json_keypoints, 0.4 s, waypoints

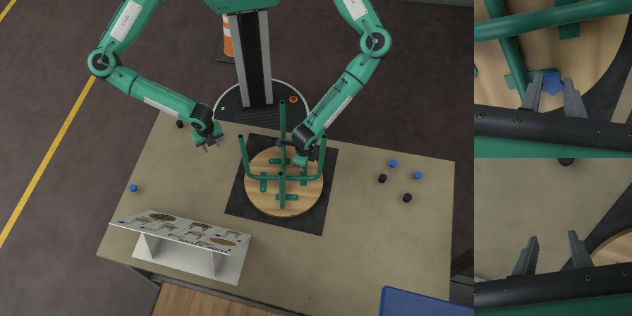R 516 -204 118, 0 0 -100, -34 94 0, 42. L 609 145 50, 0 1 -100, -88 48 0, 28. Base. Camera 1319 -6 1431, -49 -7 -87, 7 99 -12
{"right": {"points": [515.6, -203.7, 237.9, 526.4, -232.5, 117.9, 505.3, -174.6, 118.0]}, "left": {"points": [608.7, 143.8, 170.2, 587.8, 156.2, 50.2, 630.4, 133.0, 50.2]}, "base": [0.0, 0.0, 0.000]}

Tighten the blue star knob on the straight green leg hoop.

{"right": {"points": [515.9, -203.4, 237.8, 526.6, -232.3, 117.8, 505.5, -174.4, 117.8]}, "left": {"points": [607.5, 143.9, 167.6, 580.8, 160.0, 47.6, 635.8, 130.3, 47.6]}, "base": [-0.1, -0.1, 0.000]}
